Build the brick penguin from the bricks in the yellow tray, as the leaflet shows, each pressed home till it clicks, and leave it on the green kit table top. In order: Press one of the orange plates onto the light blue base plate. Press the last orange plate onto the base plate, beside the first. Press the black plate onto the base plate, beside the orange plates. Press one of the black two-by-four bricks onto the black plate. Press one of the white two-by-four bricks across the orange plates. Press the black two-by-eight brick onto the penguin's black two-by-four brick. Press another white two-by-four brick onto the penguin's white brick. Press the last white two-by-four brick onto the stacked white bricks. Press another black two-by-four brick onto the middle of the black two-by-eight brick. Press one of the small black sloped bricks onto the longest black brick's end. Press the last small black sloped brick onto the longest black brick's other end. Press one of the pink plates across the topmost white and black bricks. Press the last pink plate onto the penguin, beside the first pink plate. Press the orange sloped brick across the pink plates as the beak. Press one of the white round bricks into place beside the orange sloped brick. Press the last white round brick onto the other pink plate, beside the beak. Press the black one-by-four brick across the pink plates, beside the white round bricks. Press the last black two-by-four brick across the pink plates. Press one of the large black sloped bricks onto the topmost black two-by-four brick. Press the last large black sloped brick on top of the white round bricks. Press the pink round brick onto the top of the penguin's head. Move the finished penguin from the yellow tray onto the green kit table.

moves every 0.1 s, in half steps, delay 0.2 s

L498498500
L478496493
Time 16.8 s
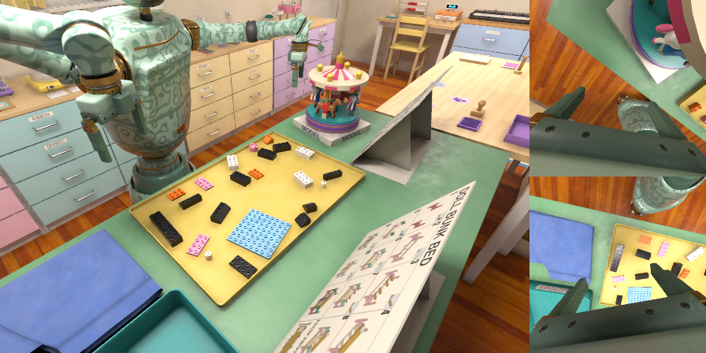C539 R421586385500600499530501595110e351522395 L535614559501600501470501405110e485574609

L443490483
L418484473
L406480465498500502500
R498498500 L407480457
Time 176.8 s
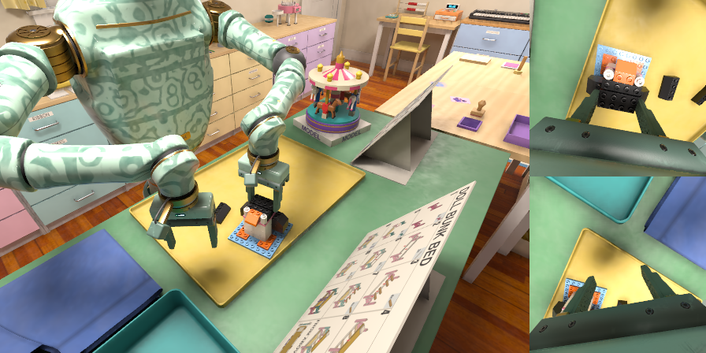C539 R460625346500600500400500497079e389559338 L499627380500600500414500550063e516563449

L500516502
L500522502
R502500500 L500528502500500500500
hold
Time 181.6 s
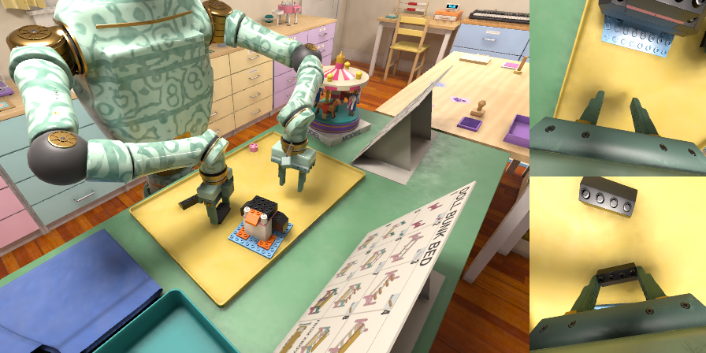C539 R467648391500600500535500594062e414569349 L518636407500600500414500550047e532568477

hold
hold
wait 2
R502484500500498500500
R504464498500494500500
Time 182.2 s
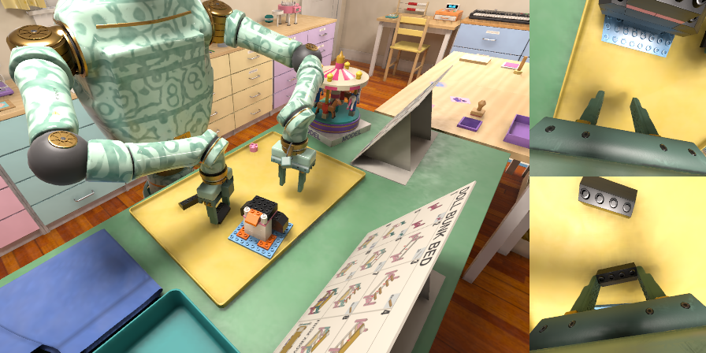C539 R467648391500600500535500594062e414569349 L519636407500600500414500550047e532568477

R512438495500484500500
R522420491500472500500
R533410484500456500500
R543410482500442500500
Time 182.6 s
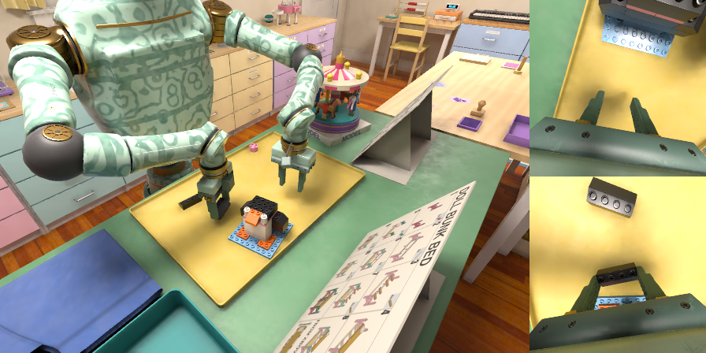C539 R468641391500600500530500595062e415564348 L518636407500600500414500550047e532568477

R555422477500428500500
R563438474500418500500
R565466472500414500500
R565486472500416498500
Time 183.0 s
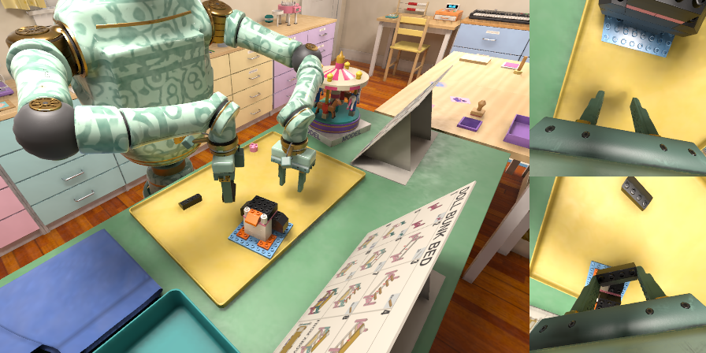C539 R476624387500600500496500600062e418554348 L518636407500600500414500550047e532568477

R559498477500424496500
R551502479498432496500
R537508484498448498500
R525512489498464498500
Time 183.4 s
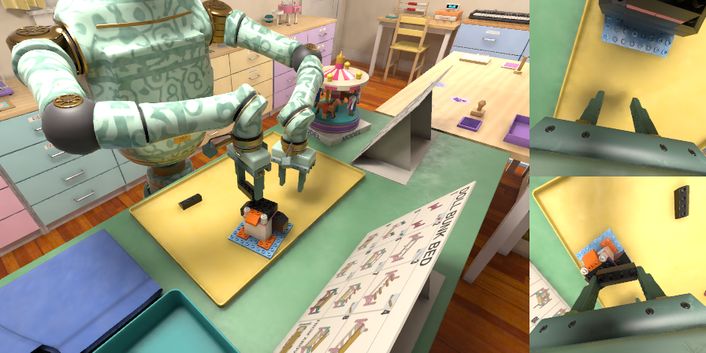C539 R491617381499600501433499575062e425556353 L519636407500600500414500550047e532568477

R516516493500478498500
R506516498500490498500
R500510500
R500504500
